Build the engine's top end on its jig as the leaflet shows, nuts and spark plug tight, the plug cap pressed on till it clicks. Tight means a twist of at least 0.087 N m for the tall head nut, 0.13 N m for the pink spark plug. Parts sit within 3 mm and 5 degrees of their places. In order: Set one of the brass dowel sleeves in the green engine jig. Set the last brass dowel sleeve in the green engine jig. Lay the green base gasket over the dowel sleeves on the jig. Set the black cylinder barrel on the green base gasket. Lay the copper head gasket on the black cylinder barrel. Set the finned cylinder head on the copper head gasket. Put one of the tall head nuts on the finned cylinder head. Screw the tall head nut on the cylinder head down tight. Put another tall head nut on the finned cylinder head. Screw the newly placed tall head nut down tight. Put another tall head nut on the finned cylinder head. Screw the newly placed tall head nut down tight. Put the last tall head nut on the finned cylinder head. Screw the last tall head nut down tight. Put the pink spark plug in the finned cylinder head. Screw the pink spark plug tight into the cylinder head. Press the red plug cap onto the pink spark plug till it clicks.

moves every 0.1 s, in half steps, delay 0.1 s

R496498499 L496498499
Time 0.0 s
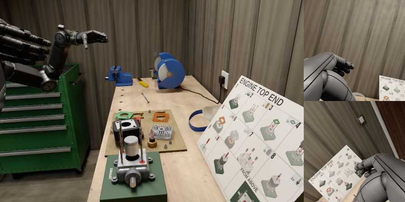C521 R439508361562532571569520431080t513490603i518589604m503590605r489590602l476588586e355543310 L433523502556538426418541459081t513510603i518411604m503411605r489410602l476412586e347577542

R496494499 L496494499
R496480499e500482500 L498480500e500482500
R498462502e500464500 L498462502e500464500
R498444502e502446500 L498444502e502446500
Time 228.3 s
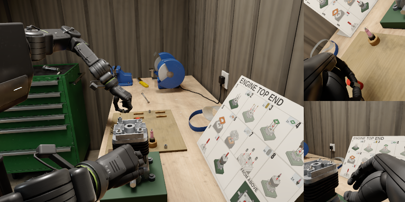C521 R480572348495563578586464535011t513527605i518551605m503551605r490552602l477553592e396555273 L468591455499600500403499523001t515472590i516454592m505463555r492465549l482465544e406521517

L560446386498484498500e658500446
L558446385498484498500
L554444382500482498500
L546444381500482498500e646476403
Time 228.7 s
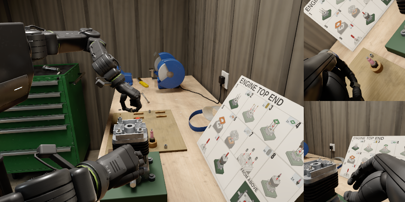C521 R480572348495563578586464535011t513527605i518551605m503551605r490552602l477553592e395555273 L478582436499600500401499514001t515472590i516454592m505463555r492465549l482465544e431521507

L537442375500482500500e635456386
L528442373500482500500e621432373
L519442373500482498500e605410362
L513442374500482498500e584398354
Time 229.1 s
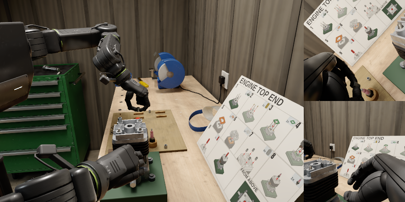C521 R480572348495563578587464535011t513527605i518551605m503551605r490552602l477553592e395555273 L485573415499600500400499503001t515472590i516454592m505463555r492465549l482465544e453511487

L509440373500482498500e562386345
L507440373500482500500e539384338
L507446375500482500500e517390336
L507468385500480500500e503412342
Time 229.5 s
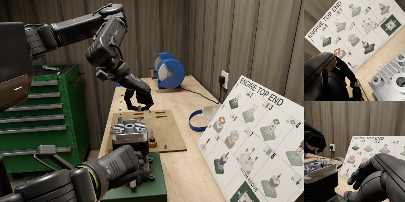C521 R480572347495563578586464535011t513527605i518551605m503551605r490552602l477553592e395555273 L487563394499600500400499492001t515472590i516454592m505463555r492465549l482465544e461492461

L506498401500480498500e497440354
L503528435498482498500e496468387
L500544467498488498500e495486422
L500536492498492500500e498496459
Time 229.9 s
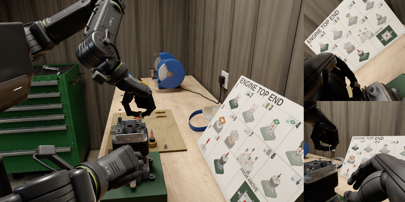C521 R480572347495562578586464535011t513527605i518551605m503551605r490552602l477553592e395555273 L488563378500600501402500481001t515472590i516454592m505463555r492465549l482465544e461484440

hold
hold
L497500504
hold
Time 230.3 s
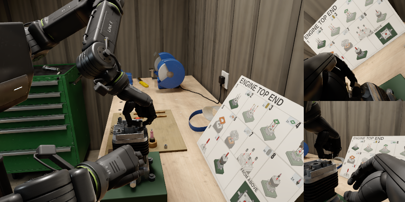C521 R480572347495563578586464535011t513527605i518551605m503551605r490552602l477553592e395555273 L488567378500600500402500479001t515472590i516454592m505463555r492465549l482465544e460484438

hold
hold
L497500504
L499500506
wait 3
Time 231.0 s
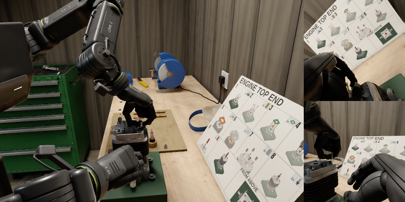C521 R480572347495562578586464535011t513527605i518551605m503551605r490552602l477553592e395555273 L489567378500600500402500479001t515472590i516454592m505463555r492465549l482465544e460484438

L497500504
L495502503
L495506503
L495510503
L497512504t501496500i501505497
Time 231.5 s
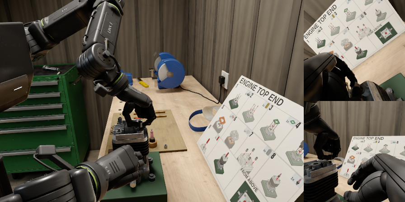C521 R480572347495562578586464535011t513527605i518551605m503551605r490552602l477553592e395555273 L488568378500600500402500479001t515472590i516454592m505463555r492465549l482465544e461485438

L497510504
hold
hold
L500502502500542500500
